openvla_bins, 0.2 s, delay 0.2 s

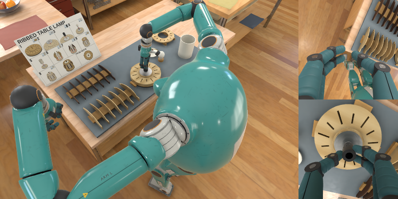R -21 -210 1188, -3 60 80, -35 74 -57, 17, tips 0 -17 145, 12 17 147, -12 16 146. L -358 75 746, -11 34 94, 41 -84 35, 12, tips 0 15 146, 12 -14 147, -12 -14 147. Base. Camera 953, 2 -59 -81

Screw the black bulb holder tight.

128 128 128 125 181 201 4 128 128 128 128 128 128 128 128 128 128 128 128 128 128 128 25 128 128 128 128 128 128 128 128 128 128 128 128
